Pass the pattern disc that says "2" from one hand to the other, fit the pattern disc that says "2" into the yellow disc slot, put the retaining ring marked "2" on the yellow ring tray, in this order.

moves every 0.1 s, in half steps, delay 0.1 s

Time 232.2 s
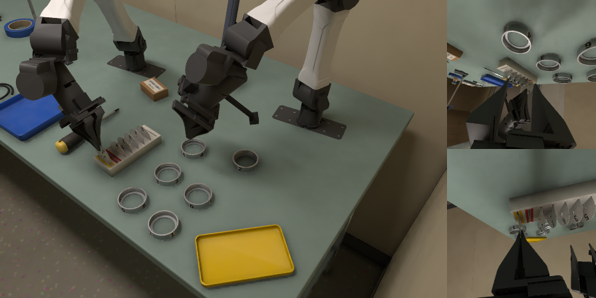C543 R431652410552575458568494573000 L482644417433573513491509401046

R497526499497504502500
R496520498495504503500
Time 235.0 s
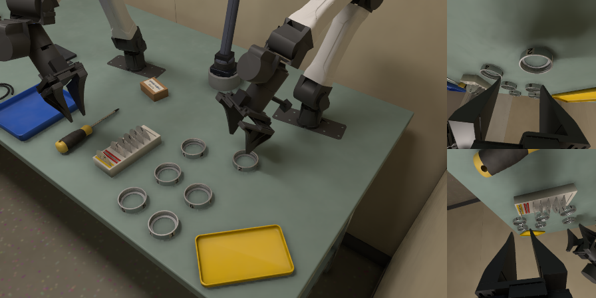C543 R419637420549575455570496571030 L512654417448581473550503414073

L533512500499480498500
L520506501
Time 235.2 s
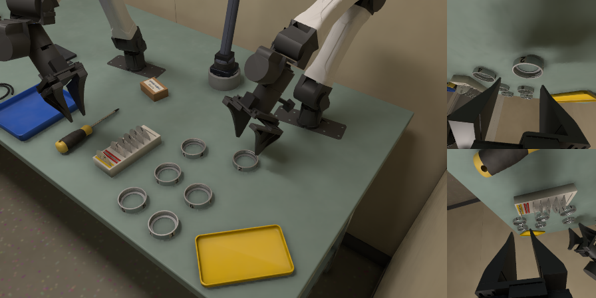C543 R419637420549575455570496571030 L517656417452581467558501418073

L511504502
hold
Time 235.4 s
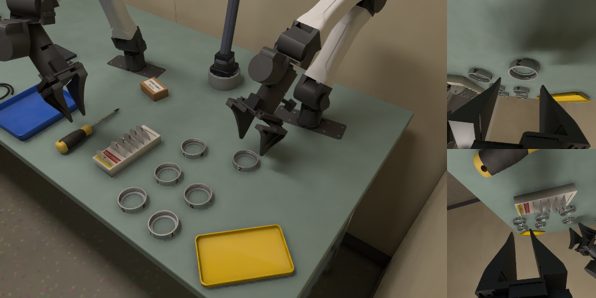C543 R419637420549575455570496571030 L519657417453581465561501421073

hold
L494520494
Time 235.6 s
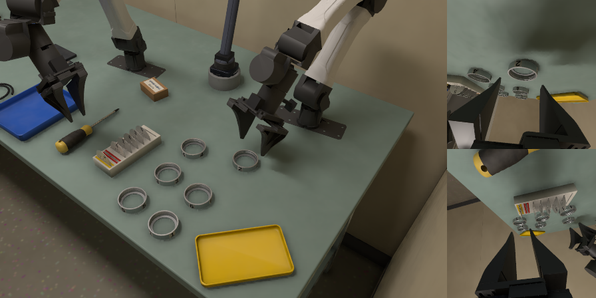C543 R419637420549575455570496571030 L519657417453581465561501421073

L488536489
L484540486
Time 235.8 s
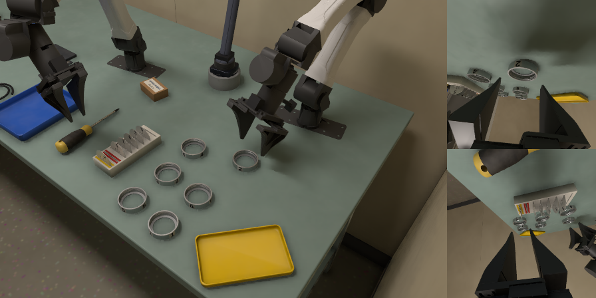C543 R419637420549575455570496571030 L519658417453581465561501421073

L485532488500498500500
L488526489
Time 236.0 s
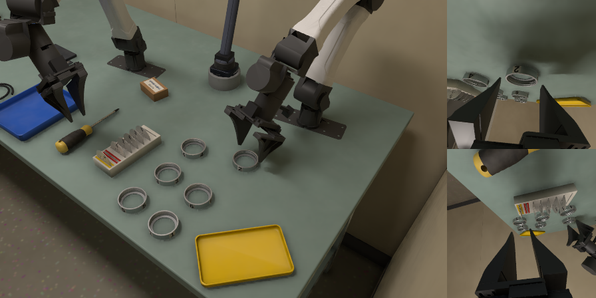C543 R419637420549575455570496571030 L517662416453581465561501421073

L492520491
L494514494
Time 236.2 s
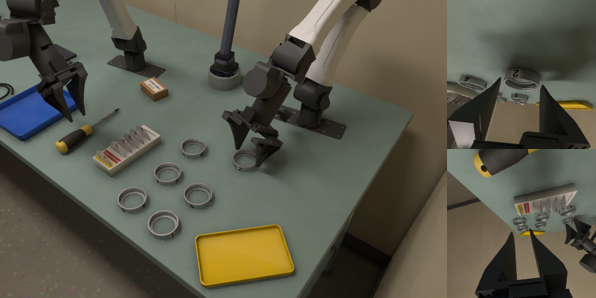C543 R419637420549575455570496571030 L516664415454581465561501421073

hold
L499502498
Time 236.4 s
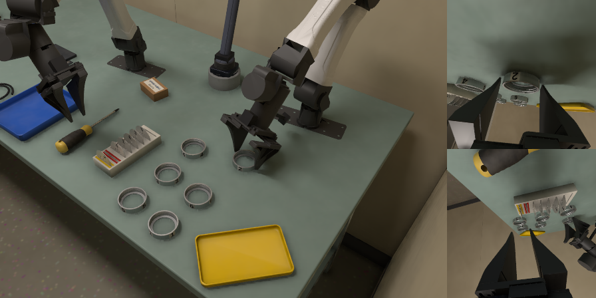C543 R419637420549575455570496571030 L515666414454581465561501421073

L499500498500498500483
hold
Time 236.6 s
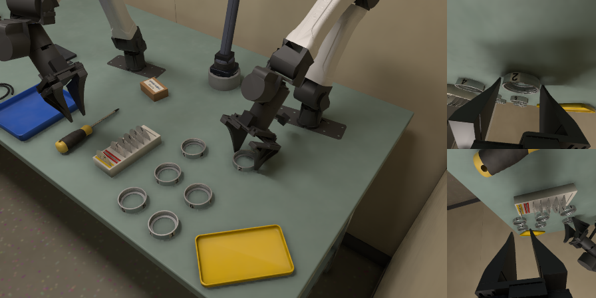C543 R419637420549575455570496571030 L515666414454581465561501421073

hold
hold
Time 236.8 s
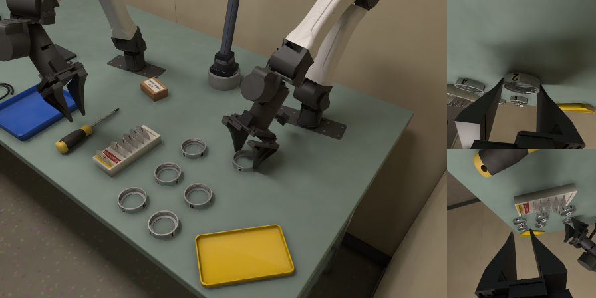C543 R419637420549575455570496571030 L515666414454582465561501421063

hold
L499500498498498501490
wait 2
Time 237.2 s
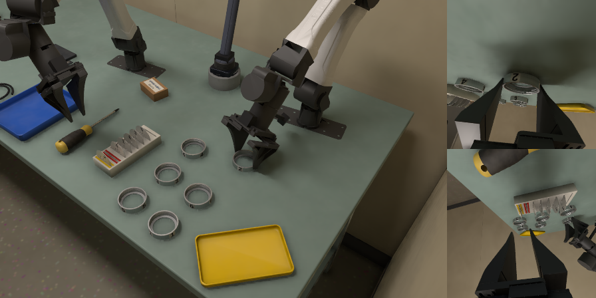C543 R419637420549575455570496571030 L515666414454581465562501421063

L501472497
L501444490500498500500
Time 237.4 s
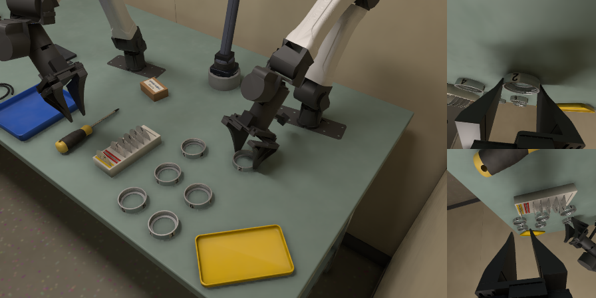C543 R419637420549575455570496571030 L515666414454581465562501421063

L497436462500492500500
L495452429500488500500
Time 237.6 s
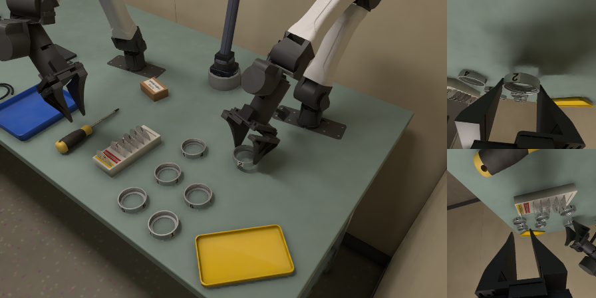C543 R419637420549575455570496571030 L515660413454581464562501422063

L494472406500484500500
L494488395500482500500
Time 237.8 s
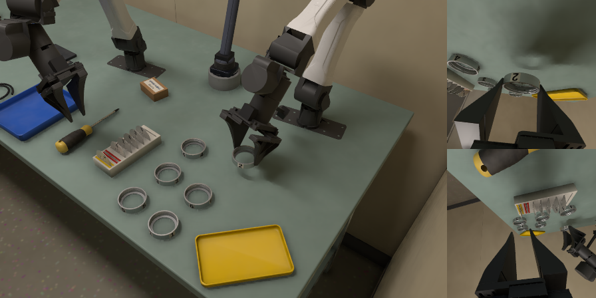C543 R419637420549575455570496571030 L515656405456581462566501425064

L494494387500480500493
L493494386500480500500
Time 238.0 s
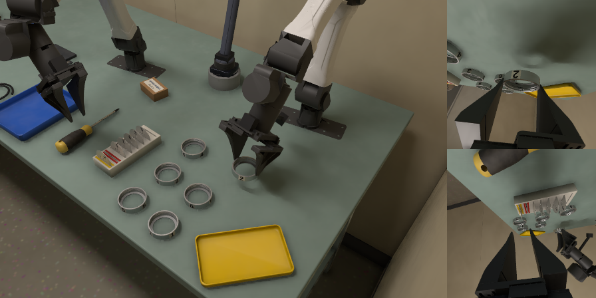C543 R419637420549575455570496571030 L514655395459582460571501430063

L490494385500480500500
L490494385498480501490
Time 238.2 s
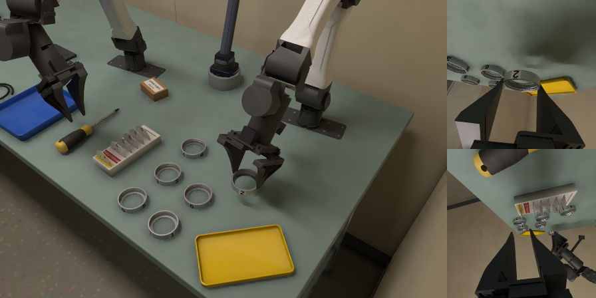C543 R419637420549575455570496571030 L514654385462582457576501434063

L491496387498478501500
L492496388498478501500
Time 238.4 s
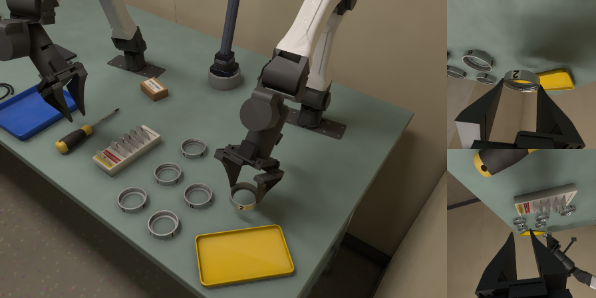C543 R419637420549575455570496571030 L513654374464582455580501439063

L494496392500478500500
L497498400500480500500
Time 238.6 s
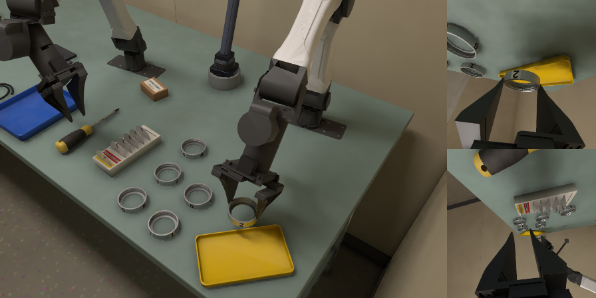C543 R419637420549575455570496571030 L512654364467581452584501445063

L498510420502484499500
L499520443502488499500
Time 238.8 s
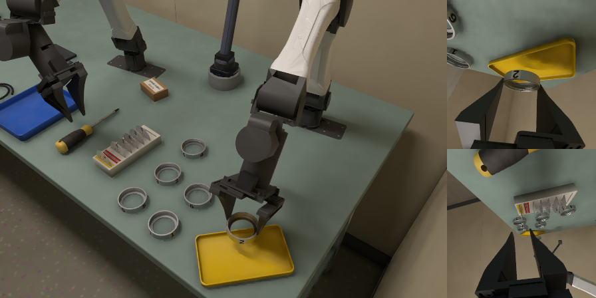C543 R419637420549575455570496571030 L511653354470581450587501450063

L501530468
L500530486
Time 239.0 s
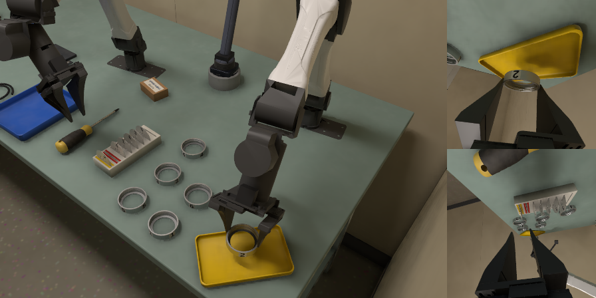C543 R419637420549575455570496571030 L511656350472582450588501453063

L498522494
hold
